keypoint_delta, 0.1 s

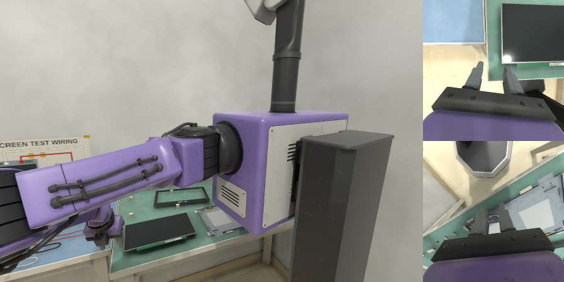R 163 478 725, 0 100 0, -100 0 -1, 25. L -324 462 551, -8 91 42, 98 0 19, 44. Base. Camera 538, 0 21 98, 100 -1 0

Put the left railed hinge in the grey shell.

R452509467489499506510499494 L500500500499500500499501500 B500500500
